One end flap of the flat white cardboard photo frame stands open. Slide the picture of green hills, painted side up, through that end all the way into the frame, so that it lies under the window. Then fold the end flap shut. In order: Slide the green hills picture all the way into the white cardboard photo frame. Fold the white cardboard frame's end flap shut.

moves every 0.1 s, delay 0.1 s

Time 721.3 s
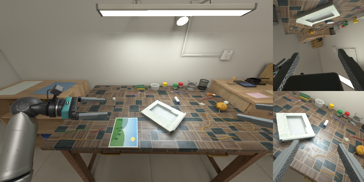C530 R596553310481549585592479532080e599579220 L464565331587531538464489593080e420592258

hold
R500503500500500502500 L501501501501501501500
R499509500500501504496 L503502503502503503500
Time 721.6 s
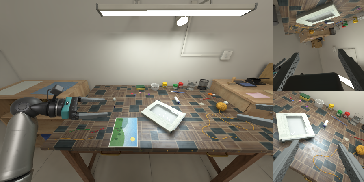C530 R596554310481549585592479532080e599579220 L465565331587531538464489593080e420592258

R498518500500502508500 L505505506504506506500
R496526499499503513496 L508507508506509508500
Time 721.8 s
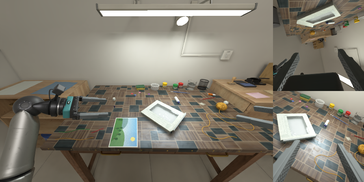C530 R595556310480549585593483532076e598581220 L465565332587533536467486593080e419591259

R495532499499504516500 L510509510508511510500
R493534500499505518497 L510511511509511512500
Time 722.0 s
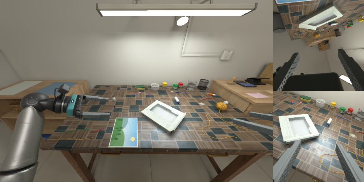C530 R595562309477547585595494529072e593585218 L467567334588537531475479595080e419589262

R491534500500505518500 L510511511509512512500
R489533500500504518497 L509511511509512512500
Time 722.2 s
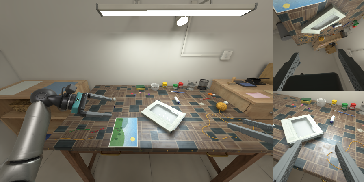C530 R593570309474544586596507525069e587590216 L469570336586543526486471595080e419587266

R488531500499504518500 L509511511509512512500
R486530499499504518496 L509512510509512512500
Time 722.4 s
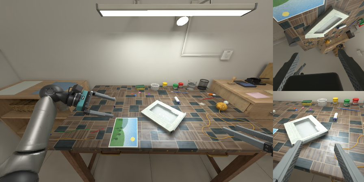C530 R591577309471540587595520523066e579594214 L471572338585549521497464593080e419584270

R484528499499504518500 L508512510509512512500
R482527500499505519497 L507512510509512512500
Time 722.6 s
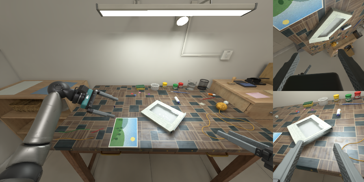C530 R587584309469536588593533519062e572597212 L473574341582555517509458590080e420582274

R480526500499505519500 L507512510509512512500
R479524500499504518496 L507513509509512512500
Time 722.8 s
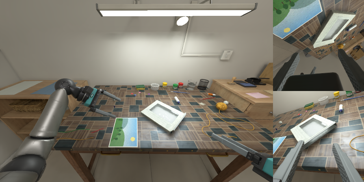C530 R583589309467532589588546516059e565600211 L475577343578561514521453586080e421579278

R477523500500504518500e463507499 L506512509509512512500
R475522500500504518497e461505499 L506512509509512512500
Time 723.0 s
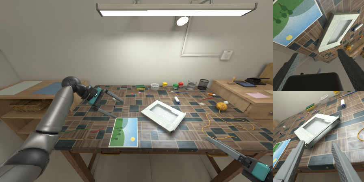C530 R579594309466528590581557513055e558601210 L476580345574567511533450580080e422577281

R473520501499504518500e462502498 L505513509509512512500
R472519501499504518500 L505513508509512512500
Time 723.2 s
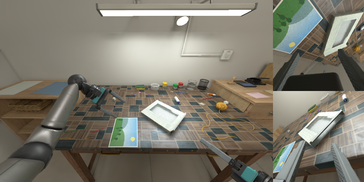C530 R573599309465523591573568510052e549603209 L478582347568573509545448573080e424574284

R479514500499503513500e477497492 L503510506507509509500
R490506500500502506500e502495484
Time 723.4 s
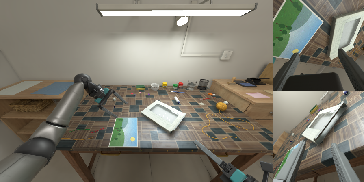C530 R567603309465519592564577508052e541603209 L478585348563578508555448565080e425572286

Re519493479
R500500499e525491479
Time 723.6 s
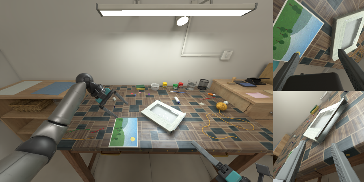C530 R566604309466518592562578507052e540601206 L478586349561579508557448564080e426572287

R493503499499500503496e514492483 L501502502502502502500
R481510500499502511500e489496491 L502508505505507507500
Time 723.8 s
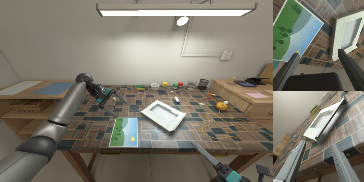C530 R566604309466519592562579507052e545600201 L478586349561579509557448563080e426572287

R477511501500503513500e481497494 L503510506506509508500
R486506500e498495490 L501506503503505505500
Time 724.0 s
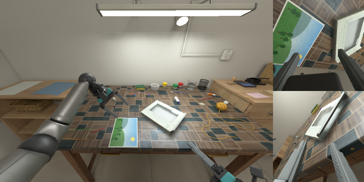C530 R561607309466516593554584505048e544599199 L479588350557582508564449557080e426571287

R496502499500500502500e518493486
Re526491486
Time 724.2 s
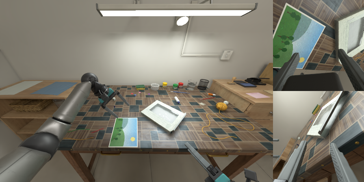C530 R559608309467514593551586505048e542598197 L479589351555583508567450555080e427570288

R497502500500500501497e523491487 L500501501501501501500
R485506500500502508500e500495492 L502506503504505505500
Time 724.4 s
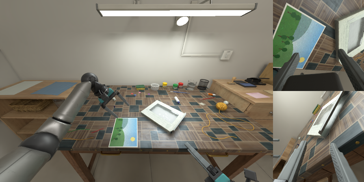C530 R559608309466514593551586505048e548596194 L479589351555583508567450555080e427570288

R471511500499504515495e475500496 L503511505507510509500
R462512501499505518500e461501499 L502513507509512511500
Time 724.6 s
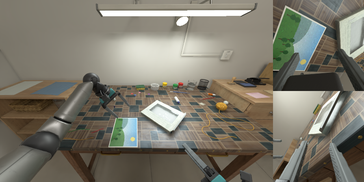C530 R555610310467512594544590504042e549595192 L480590351551586509572452549080e427570289

R463510501500504517500e465499499 L502513507509511511500
R476505500500502510500e494496495 L502508504506507507500
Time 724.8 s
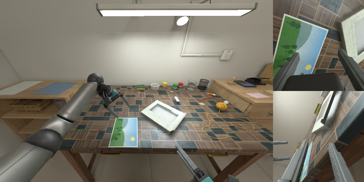C530 R546612310469508595531595502042e541595192 L480593353545589510580455539080e429569290

Re524495491
R499501499e539494491
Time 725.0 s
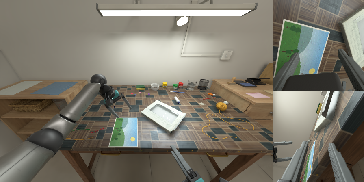C530 R542613310470506595526597502042e538594191 L481595354541590512584457534080e430568290

R500501499500500500500e539494494
Re534493497
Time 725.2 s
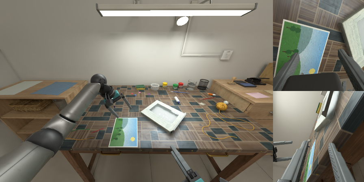C530 R542613310470506595526596502042e546593189 L480595354541590512584457534080e429568291

Re530494499 L500500500
Re526494501
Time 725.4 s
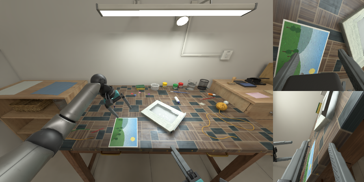C530 R542613310470506595526597502042e554592188 L480595354541590512583457535080e429569291

Re522495501
R499501499e518496502
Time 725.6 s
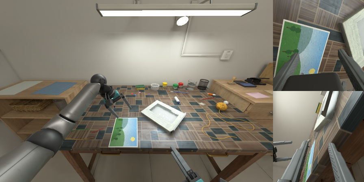C530 R542613310470506595526596502042e559590188 L480595354541590512583457535080e429569290

R499501499499500501500e516496502
Re514496502
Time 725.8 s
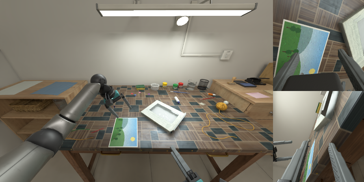C530 R542613310470506595526597502042e563589188 L480595354541590512583457535080e429568290

R500499500500499500500e512497503
R500500500e511497503
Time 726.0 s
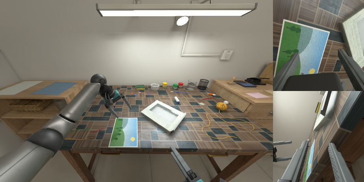C530 R542613310470507595525597501042e567588189 L480595354541590512583457535080e429568291

Re510497503
Re510497503
